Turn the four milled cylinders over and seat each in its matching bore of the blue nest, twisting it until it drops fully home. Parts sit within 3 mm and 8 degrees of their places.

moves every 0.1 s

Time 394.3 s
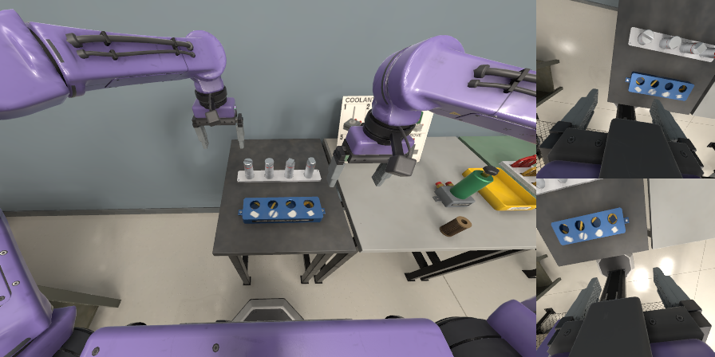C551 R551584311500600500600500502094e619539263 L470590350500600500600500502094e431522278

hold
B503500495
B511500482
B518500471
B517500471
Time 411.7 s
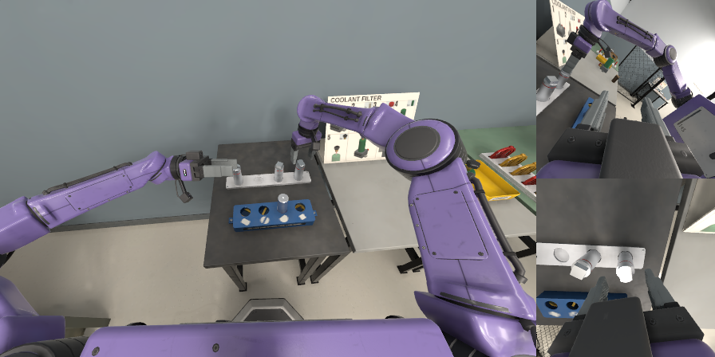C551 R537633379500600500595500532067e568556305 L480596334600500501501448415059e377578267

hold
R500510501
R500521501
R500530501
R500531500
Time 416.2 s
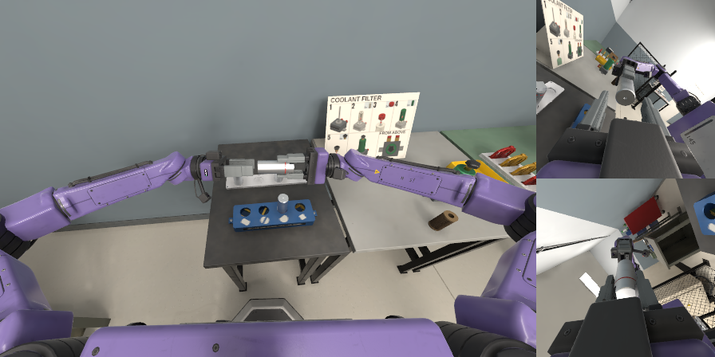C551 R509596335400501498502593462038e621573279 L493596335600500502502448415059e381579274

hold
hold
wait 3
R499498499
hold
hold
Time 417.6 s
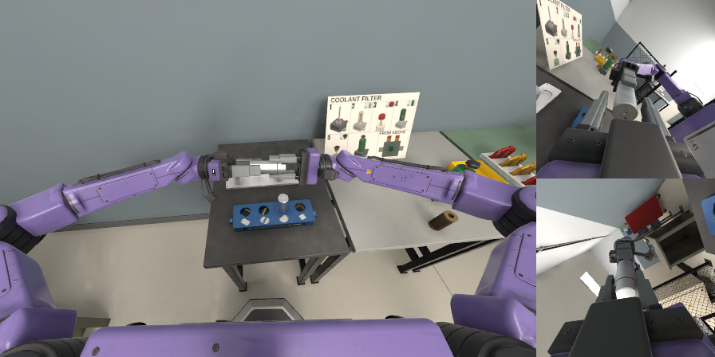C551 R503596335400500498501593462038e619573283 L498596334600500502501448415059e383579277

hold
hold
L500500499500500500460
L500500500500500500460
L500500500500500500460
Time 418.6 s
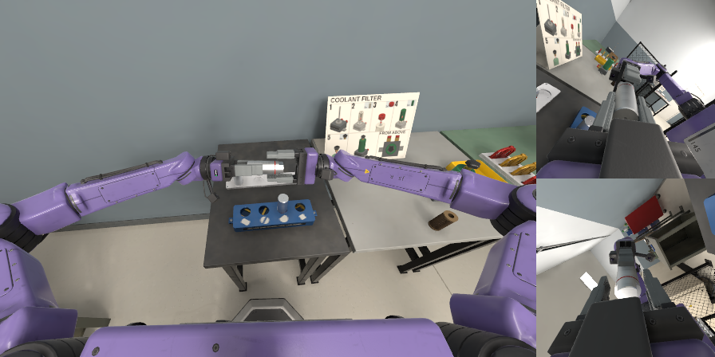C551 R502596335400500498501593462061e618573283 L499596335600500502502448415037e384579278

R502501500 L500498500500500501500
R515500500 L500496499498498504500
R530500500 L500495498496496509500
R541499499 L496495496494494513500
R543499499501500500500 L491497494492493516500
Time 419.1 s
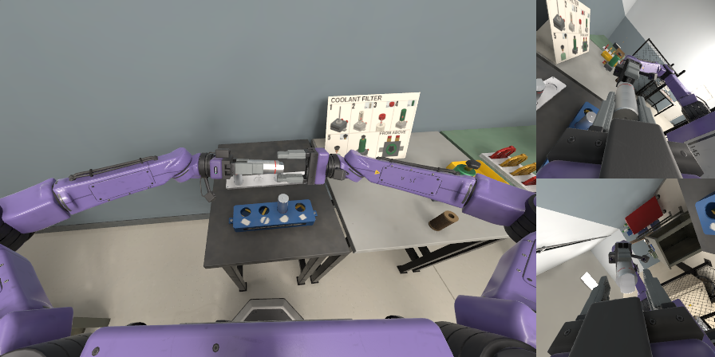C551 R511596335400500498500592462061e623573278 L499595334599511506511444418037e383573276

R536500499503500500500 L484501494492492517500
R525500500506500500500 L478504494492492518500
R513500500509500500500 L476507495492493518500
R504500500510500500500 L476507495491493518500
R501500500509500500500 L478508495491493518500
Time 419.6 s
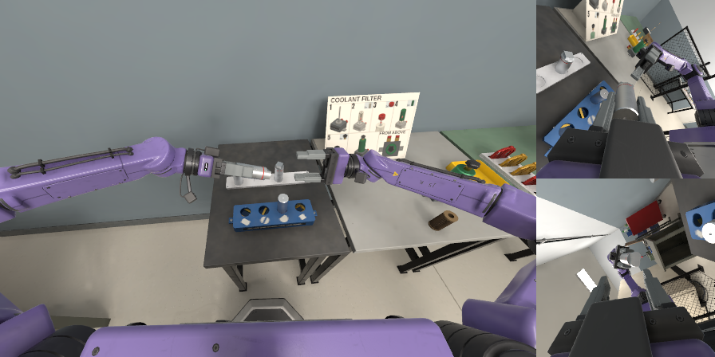C551 R522596335400500499500596472061e627574272 L489598331590540515538441429037e380556267

R500500500508500500500 L479509495492492518500
L481511496492492518500
L482513497492492518500
L484515497492493518500
L486517498492492518500
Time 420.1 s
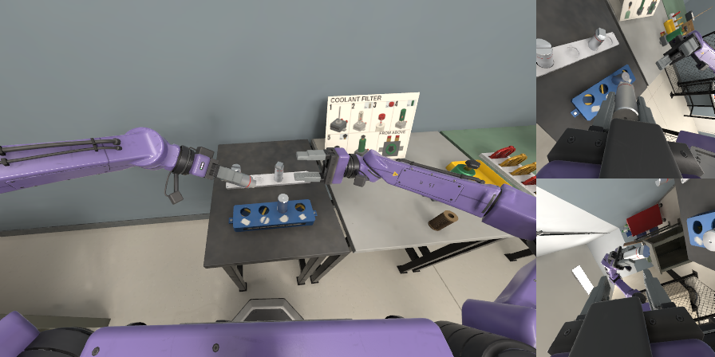C551 R522596335400500499500598479061e627574272 L480603330572567518563447443037e386539261

L489519498492492518500
L492521499491492518500
L495523499491493518500
L498524500492493518500e546474515
L501526500492492518500e550478517
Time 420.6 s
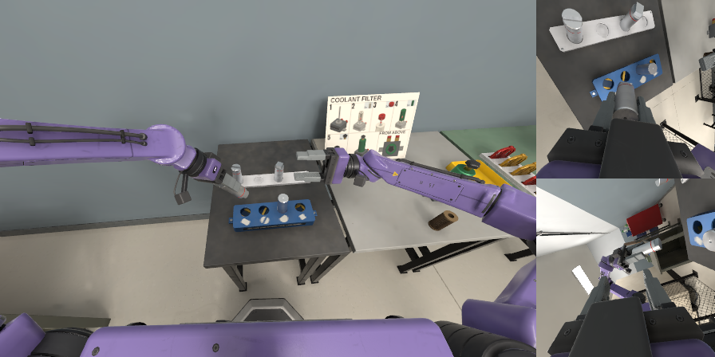C551 R522596335400500499500598479061e627574272 L476614329547587515583462459037e404524265

L503526501492492518500e554483519
L505527501492492518500e558489520
L507527502492493518500
L509528503493492518500
L509528503493492517500
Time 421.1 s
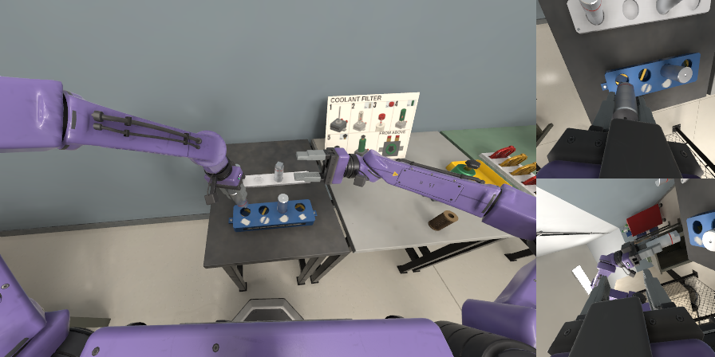C551 R522596335400500499500598478061e627574272 L479628330517598506596485474037e432519275

L508525502494493515500
L506520502495495511500
L503513501497497507500
L500508500
L499504500
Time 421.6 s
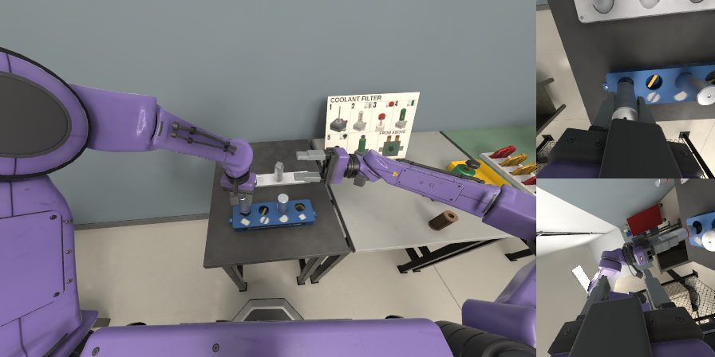C551 R522596335400500499500598478061e627574272 L481637331499600499598500483037e448524280

hold
L500499500
hold
hold
L500501500
L500504500500500499500
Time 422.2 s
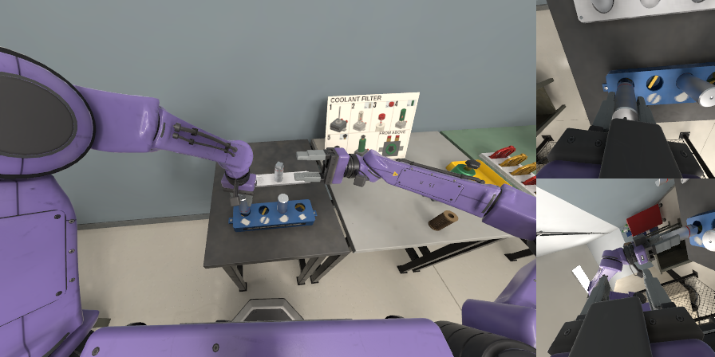C551 R522596335400500499500598478061e627574272 L481638331500600500598500483037e448524281

L500507500
L500509500
L500510500500502500500
L500510500500505500500
L500507500501510500500
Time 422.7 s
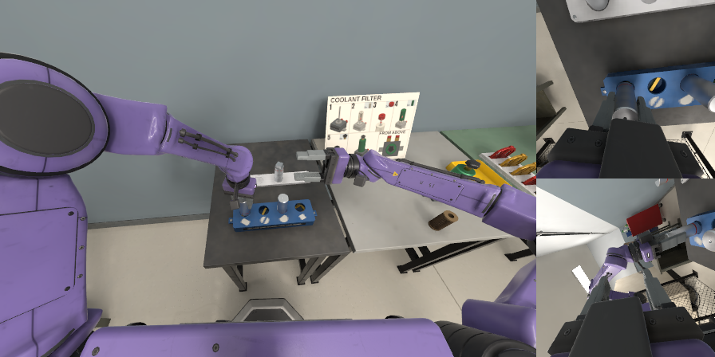C551 R522596335400500499500598478061e627574272 L481643332500600500598500478037e449526283

L500504500501514500500
L500502499500516500500
L500502499500514500500
L500503500500509500500
L500505500500504500500
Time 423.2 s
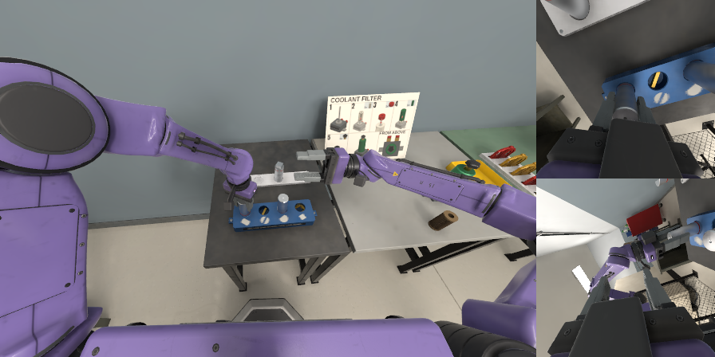C551 R522596335400500499500598478061e627574272 L481645332500600500591500459037e447528285

L500506500
L500506499
hold
L500501499
hold
hold
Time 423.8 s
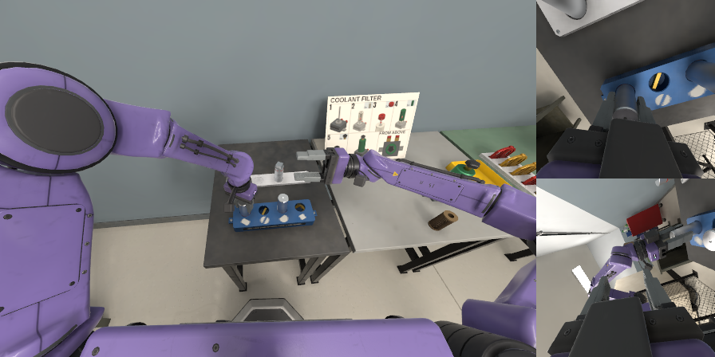C551 R522596335400500499500598479061e627574272 L481646332500600500591500459037e448529286

L500501500499500500519
hold
L500501500
hold
L500498500
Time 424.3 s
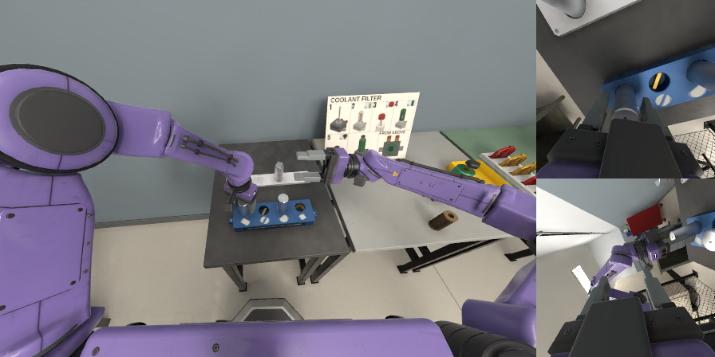C551 R522596335400500499500598478061e627574272 L481647332500600499591500459056e447529287

L500490500
L500481500501500500500
L500471499
L499466501
L497467511500499500500
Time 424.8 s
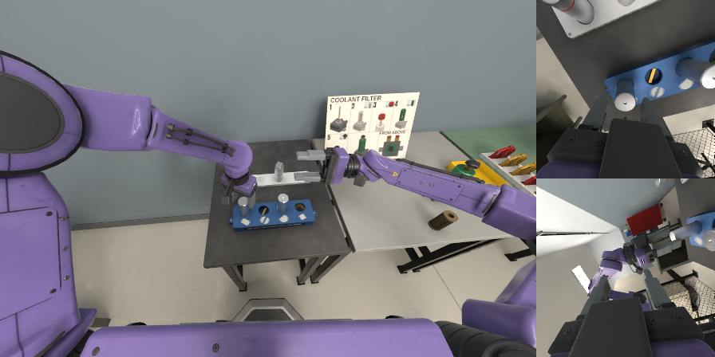C551 R522596335400500499500598479061e627574272 L481635332500600501591500459056e445524282

L493473523499498500510
L490483536499497500500e489510511
L487493545499496500500
L486500549500495500500
L486501549500495500500
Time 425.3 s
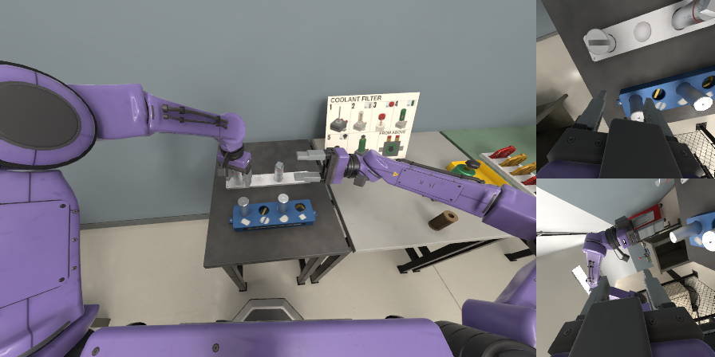C551 R522596335400500499500598478061e627574272 L476630351500600499593499464066e441529287

L486500548501496500500
L486500548501496500500
L488501544501496500500
L490504537
L494508524501498500500
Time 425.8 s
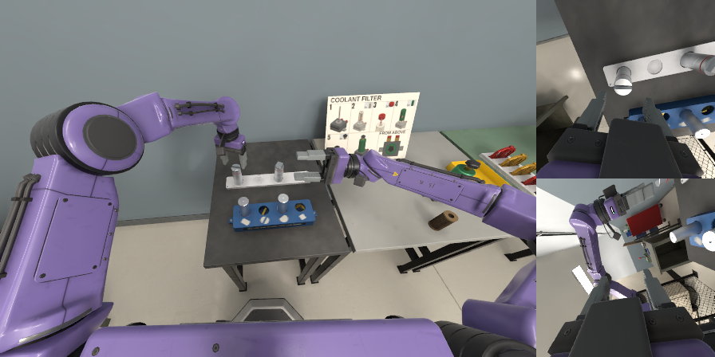C551 R522596335400500499500598478061e627574272 L470630371501600499595499470066e443544297

L497510512
L499508504
hold
hold
hold
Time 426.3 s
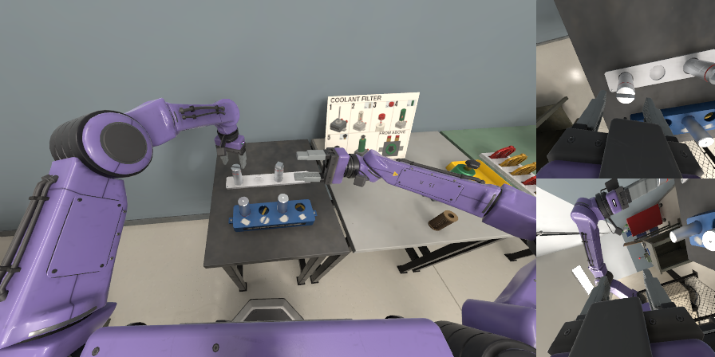C551 R522596335400500499500598479061e627574272 L469633373501600500596499470066e443548299

L501511500
L501522501
L500531500500500501500
L500532501
L500528500
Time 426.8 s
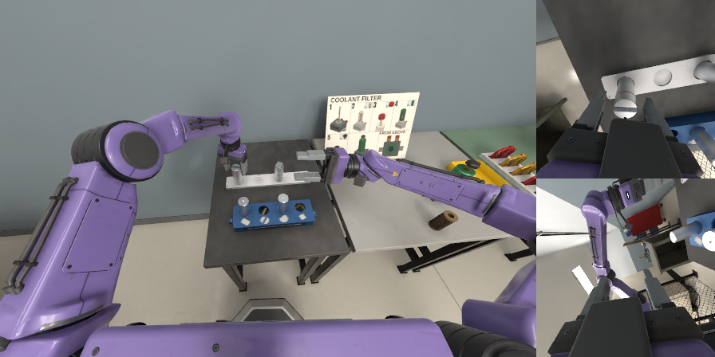C551 R522596335400500499500598478061e627574272 L470644373500600500596500471066e445553301

L500521500
L500512500
hold
hold
L500499500500500500460
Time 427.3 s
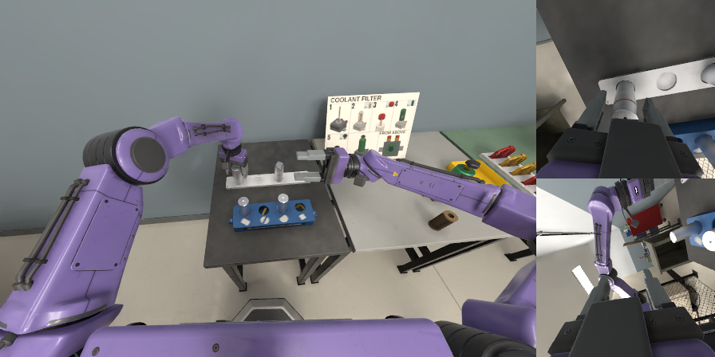C551 R522596335400500499500598479061e627574272 L470649373500600500596500470066e445556302

L500499500500500500460
L500499500500500500460
L500500500500500500463
L499498500501500499500
R499500500 L497486499502501495500
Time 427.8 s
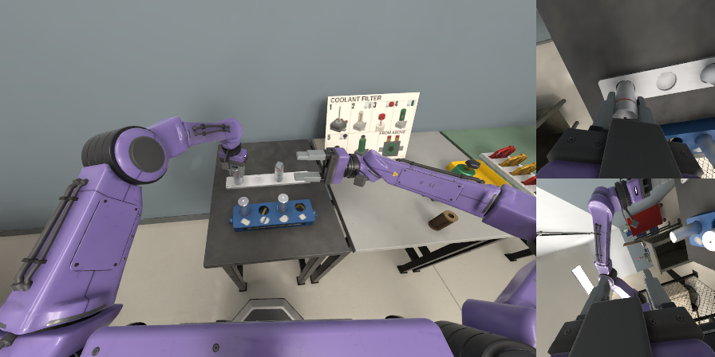C551 R522596335400500499500598478061e627574272 L470648373501600501595500470037e445556302

R497500500 L495471498503503490500
R495499499 L493454496504504484500
R493499498 L494444493505505481500e450468480
R493499498 L498441488506506480500
R493500499 L504445483506506480500
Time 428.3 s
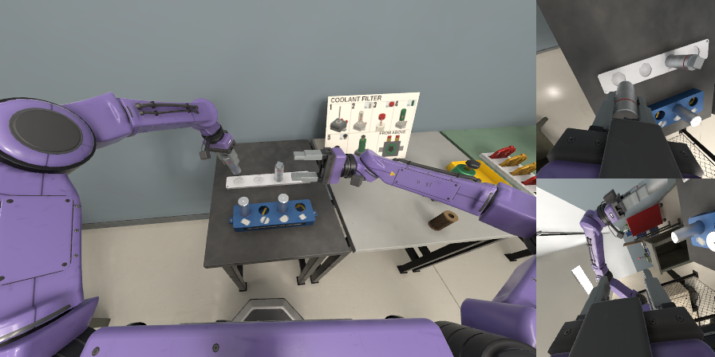C551 R520596335400500499500598479061e626574273 L468626370527596508590477462037e427542295

R494500500 L511453478505506479500
R494500500 L515459473505506479500
R494500500 L518466471506506479500
R494500499 L519471470506506479500
R494500499 L519475470505506479500
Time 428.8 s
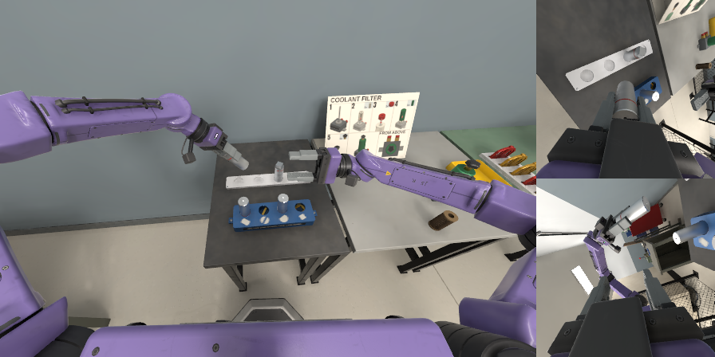C551 R517596335400500499500598479061e625573275 L475610357558580512574454451037e407537282

R493500499 L518477471505506479500
R493500500 L518480473505506479500
R493499500 L517482475506506479500
R494499500 L517484476506506479500
R494500500 L516485478506506479500
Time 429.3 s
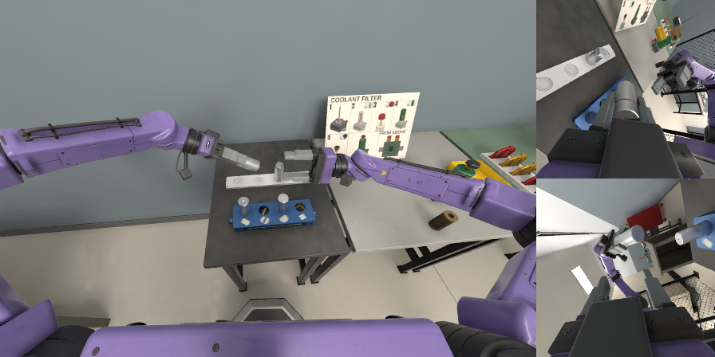C551 R514596335400500499500598478061e624573276 L483602346580558512553439441037e390546275

R494500499 L515486479505506479500
R494500499 L514488481505506479500
R494500499500499500500 L514490482506505479500
R494500500 L513492484506505479500
R494500500 L511494487506505479500
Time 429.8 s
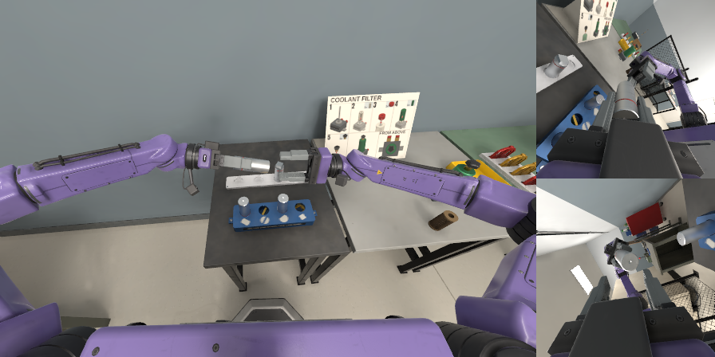C551 R510596335400500498501598479061e622573278 L490596337597524507522432430037e382562273

R495500500 L508497491506506479500
R496500500 L505500494505505482500
L504501497504504486500
L502501498502502491500
R500499499
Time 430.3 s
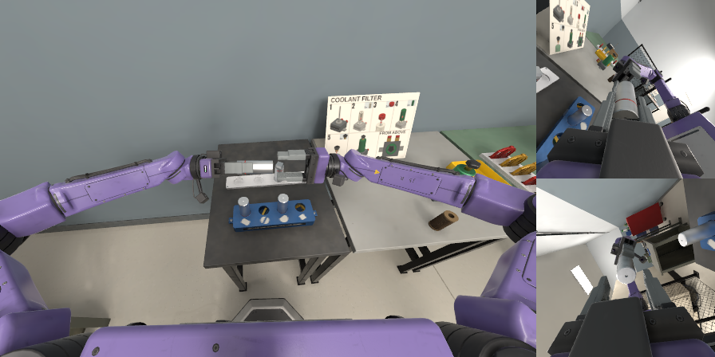C551 R509596335400500498501598478061e622573279 L493596335600500502502434425037e381575275

hold
hold
hold
R492500500 L509499500
R484500499 L517499500
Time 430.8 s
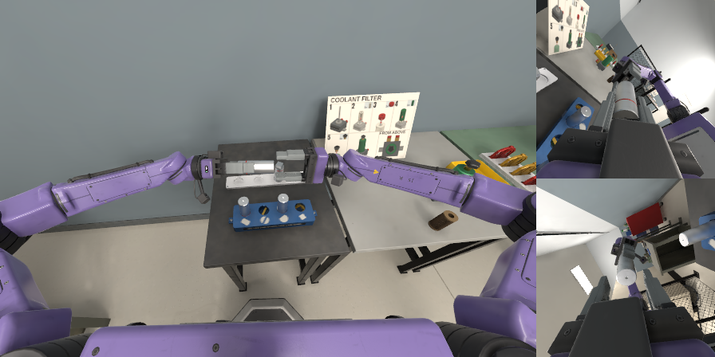C551 R507596335400500498500598479061e621573280 L494596335600500502501434425037e382575275

R482500499 L520499500
R485500499500501500500 L516499500
R491500499 L509498500
hold
hold
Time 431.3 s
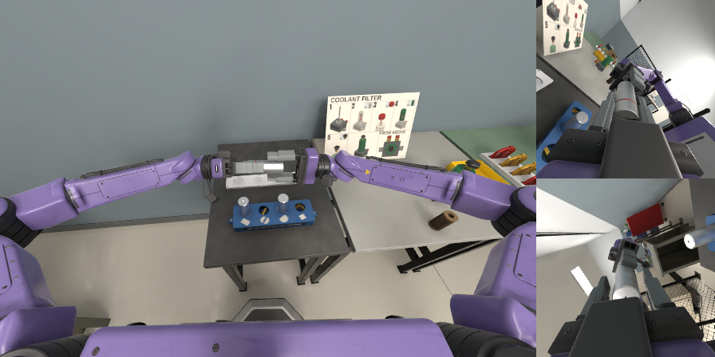C551 R502596335400500499500598479061e619573283 L500596335600500502501434425037e385575279

R500500500500500500460
R501500500500500500460
R500500500500500500460
R500500499500500501490
R500500499500500500490 L500500499500500500522
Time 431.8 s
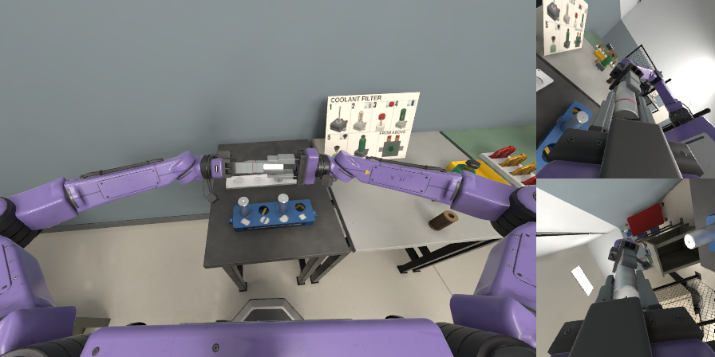C551 R502596335400500499500598478038e619574283 L500596335600501502502434425038e384575279

R500500499500500500490
hold
L500500500
R500498500 L498500500
R500496501502498496500 L486500500
R500495501504496491500 L471500499
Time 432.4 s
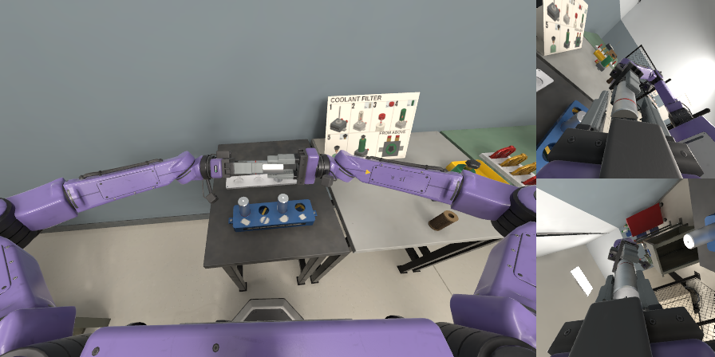C551 R502596335400501498502598479038e618573283 L498596335600500502502433425060e383575278

R501496501505495486500e495478502 L455500498
R502500501506495483500 L447500498
R505506501507494482500 L448500498495501500500
R507510501507494482500 L455500498490501500500
R508514501506494482500 L467500499485501500500
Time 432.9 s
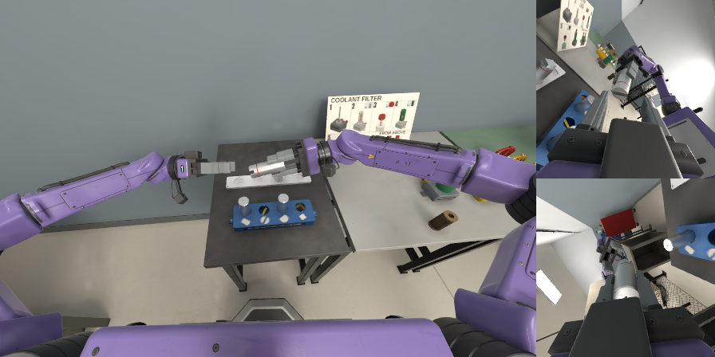C551 R504598335405529490530595490038e615561284 L476596334600500502501429429060e376575266

R507514501506494482500 L478500499482500500500
R505515500507494482500 L488500499480500499500
R504515500507493482500 L495500500480500499500
R502516499507493482500 L499500500483501499500
R502516500507494482500 L501500500487501500500
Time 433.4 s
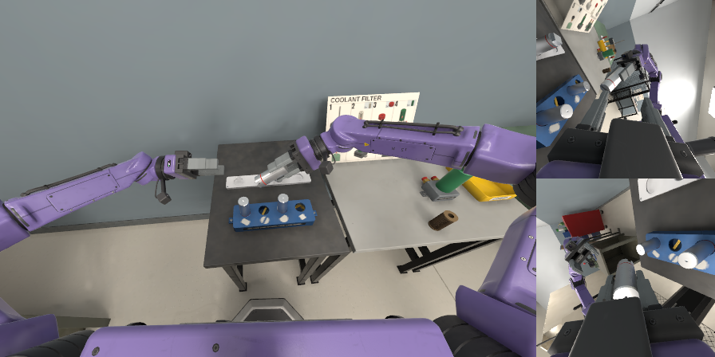C551 R506605336419557485557582504038e608550287 L470596334600500502501411454060e375574263

R500517499507494482500 L500500500492500500500
R499518499506494482500
R498518498506494482500
R497518498507494482500 L500500499
R496519498507494481500
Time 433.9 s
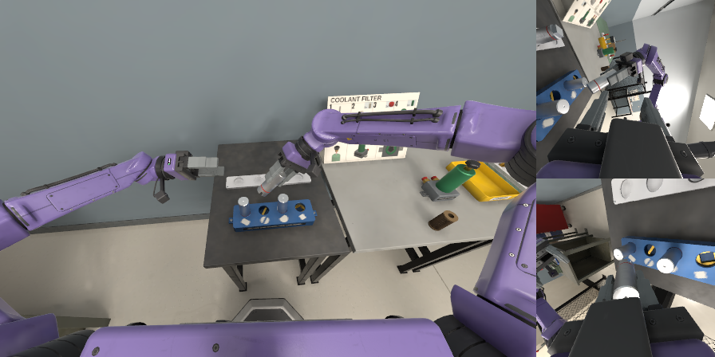C551 R506614335441580486577560519038e595540289 L470596334600500502501408460060e375574263

R495520498507494481500
R494520498507494482500
R492521498507494482500
R492521498507494482500e458492504
R491522497507493482500e456494503
